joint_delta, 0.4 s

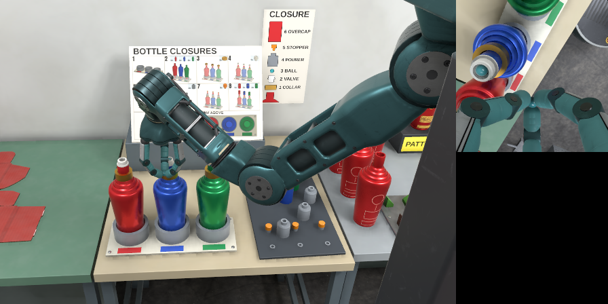R joints -55 34 91 -36 -102 -132, 412 363 258, 0 0 -100, -99 14 0, 6, tips 0 -11 152, 10 6 152, -10 6 152. Torso joints 755. Base. Camera -422 391 839, 82 -18 -54, -19 -98 2

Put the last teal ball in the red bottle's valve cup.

R503670195513619569494t500506497i492496496m508496496 B500500500
